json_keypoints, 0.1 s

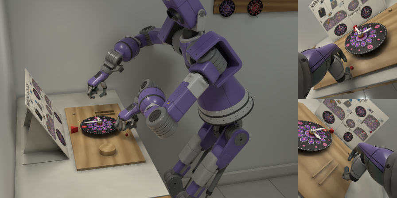R 446 -282 83, 0 1 -100, 97 25 0, 13, tips 17 27 107, 17 66 108, 7 43 74, -10 40 66. L 360 8 39, 0 0 -100, -99 -17 0, 10, tips 17 -29 106, 18 -65 108, 7 -44 74, -10 -40 66. Base. Camera 727 1611 921, -26 -88 -40, -96 27 3
{"right": {"points": [446.1, -282.3, 203.2, 430.0, -285.7, 83.2, 461.6, -277.4, 83.2], "thumb": [17.3, 27.1, 106.5], "index": [17.4, 66.3, 107.9], "middle": [6.6, 43.2, 73.7], "ring": [-9.9, 40.2, 66.0]}, "left": {"points": [359.8, 7.9, 159.1, 344.6, 5.8, 39.1, 374.4, 10.8, 39.1], "thumb": [17.1, -29.0, 106.0], "index": [17.8, -65.0, 108.0], "middle": [6.5, -43.5, 74.2], "ring": [-9.9, -40.3, 66.3]}, "base": [0.0, 0.0, 0.000]}

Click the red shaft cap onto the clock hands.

{"right": {"points": [446.3, -281.9, 203.3, 430.2, -285.3, 83.3, 461.7, -277.0, 83.3], "index": [17.2, 65.9, 108.1], "middle": [6.6, 43.2, 73.9], "ring": [-9.9, 40.8, 65.6]}, "left": {"points": [359.8, 7.9, 153.1, 344.5, 5.7, 33.1, 374.6, 10.9, 33.1], "thumb": [17.1, -28.9, 106.1], "index": [17.8, -64.9, 108.0], "middle": [6.5, -43.5, 74.3], "ring": [-9.9, -40.3, 66.4]}, "base": [-0.1, -0.1, 0.000]}
